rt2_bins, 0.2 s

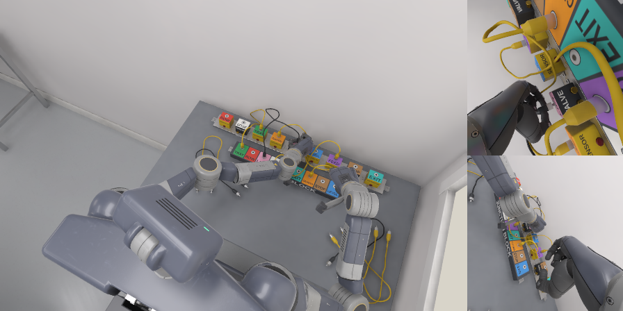R 523 -292 227, 23 -14 -96, 76 64 9, 11, tips 17 29 106, 18 65 108, 6 43 74, -10 40 66, -21 39 59. L 733 -86 84, 72 55 -41, -57 82 9, 2, tips 16 -35 105, 19 -59 109, 6 -46 63, -10 -44 56, -22 -42 51. Base. Camera -14 -200 1236, 42 24 -87, 45 -89 -3

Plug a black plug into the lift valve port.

0 128 128 128 128 128 128 228 128 128 128 128 128 128 128 128 128 128 128 128 128 128 128 128 128 128 128 128 128 255 128 127 127 128 129 126 128 128 128 128 128 128 128 128 128 128 128 128
